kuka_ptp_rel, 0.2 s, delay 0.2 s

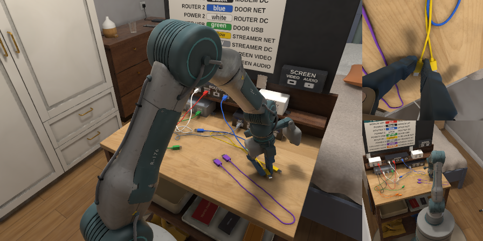R joints 26 26 112 -18 34 130, 494 -277 13, 8 -23 -97, 60 -77 23, 14. Torso joints 22. Base. Camera -169 -275 645, 74 37 -56, 41 -91 -5

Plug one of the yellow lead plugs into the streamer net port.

PTP_REL {A1 -0.01, A2 -0.97, A3 -0.45, A4 0.59, A5 1.35, A6 -0.71}
GRIP(7.5)
